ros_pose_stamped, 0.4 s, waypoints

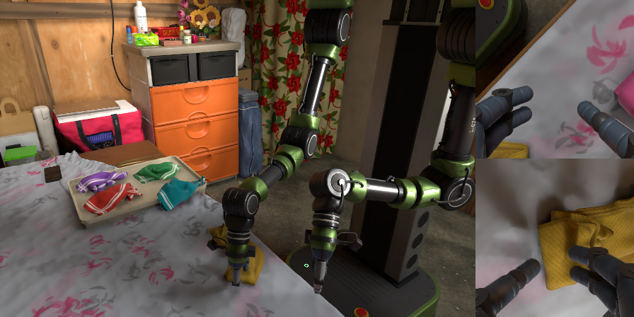R 538 -19 507, -19 -20 -96, -65 -71 28, 28, tips 0 -23 146, 12 22 147, -12 22 146. L 430 170 592, 0 0 -100, 74 67 0, 45, tips 0 32 146, 12 -30 146, -12 -30 147. Base. Camera 919 585 1192, -48 -77 -41, -85 53 0
right_pose: {position: {x: 0.5380, y: -0.0186, z: 0.5071}, orientation: {x: 0.922, y: -0.361, z: -0.051, w: 0.130}}
right_gripper: {position: 0.0280}
right_thumb: {thumb_x: 0.0000, thumb_y: -0.0232, thumb_z: 0.1456}
right_index: {index_x: 0.0115, index_y: 0.0219, index_z: 0.1465}
right_middle: {middle_x: -0.0115, middle_y: 0.0219, middle_z: 0.1464}
left_pose: {position: {x: 0.4300, y: 0.1700, z: 0.5920}, orientation: {x: -0.405, y: -0.914, z: 0.001, w: 0.000}}
left_gripper: {position: 0.0446}
left_thumb: {thumb_x: 0.0000, thumb_y: 0.0317, thumb_z: 0.1456}
left_index: {index_x: 0.0115, index_y: -0.0298, index_z: 0.1463}
left_middle: {middle_x: -0.0115, middle_y: -0.0302, middle_z: 0.1465}
base: {forward: 0.0000, left: 0.0000, turn_left: 0.000}

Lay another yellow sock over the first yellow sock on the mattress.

right_pose: {position: {x: 0.5393, y: -0.0205, z: 0.4933}, orientation: {x: 0.922, y: -0.361, z: -0.048, w: 0.129}}
right_gripper: {position: 0.0277}
right_thumb: {thumb_x: 0.0000, thumb_y: -0.0227, thumb_z: 0.1455}
right_index: {index_x: 0.0115, index_y: 0.0215, index_z: 0.1464}
right_middle: {middle_x: -0.0115, middle_y: 0.0215, middle_z: 0.1463}
left_pose: {position: {x: 0.4300, y: 0.1699, z: 0.5920}, orientation: {x: -0.405, y: -0.914, z: 0.000, w: 0.000}}
left_gripper: {position: 0.0451}
left_thumb: {thumb_x: 0.0000, thumb_y: 0.0318, thumb_z: 0.1455}
left_index: {index_x: 0.0115, index_y: -0.0299, index_z: 0.1462}
left_middle: {middle_x: -0.0115, middle_y: -0.0311, middle_z: 0.1459}
base: {forward: 0.0001, left: 0.0000, turn_left: 0.000}
